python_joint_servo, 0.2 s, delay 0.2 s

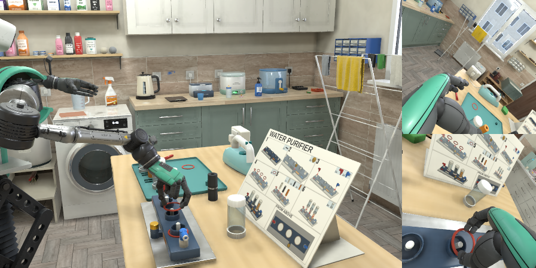R joints 97 129 -113 118 41 -58 73, 221 -634 93, 0 0 -100, 39 -92 0, 41, tips 15 19 124, 24 73 125, 6 76 125, -10 42 57, -22 42 51. L joints 29 39 -9 118 76 -58 67, 495 95 366, 1 -96 -27, -100 -4 8, 96, tips 15 12 123, 21 -106 124, 4 -106 125, -13 -107 122, -28 -104 102. Torso joints 336. Base. Camera -580 -1316 570, 79 56 -24, 58 -82 -2
right.servo_j([1.699, 2.257, -1.979, 2.054, 0.718, -1.013, 1.277])
right.gripper.move(0.041)
right.move_thumb(0.015, 0.019, 0.124)
right.move_index(0.024, 0.073, 0.125)
right.move_middle(0.006, 0.076, 0.125)
right.move_ring(-0.010, 0.042, 0.057)
right.move_little(-0.022, 0.042, 0.051)
left.servo_j([0.502, 0.677, -0.154, 2.067, 1.328, -1.014, 1.167])
left.gripper.move(0.096)
left.move_thumb(0.015, 0.012, 0.123)
left.move_index(0.021, -0.106, 0.124)
left.move_middle(0.004, -0.106, 0.125)
left.move_ring(-0.013, -0.107, 0.122)
left.move_little(-0.028, -0.104, 0.102)
torso.move(0.336)
base.move(0.000, 0.000, 0.000)

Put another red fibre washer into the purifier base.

right.servo_j([1.699, 2.247, -2.005, 2.046, 0.695, -0.997, 1.301])
right.gripper.move(0.026)
right.move_thumb(0.015, 0.029, 0.122)
right.move_index(0.023, 0.070, 0.124)
right.move_middle(0.006, 0.071, 0.124)
right.move_ring(-0.011, 0.042, 0.056)
right.move_little(-0.021, 0.042, 0.051)
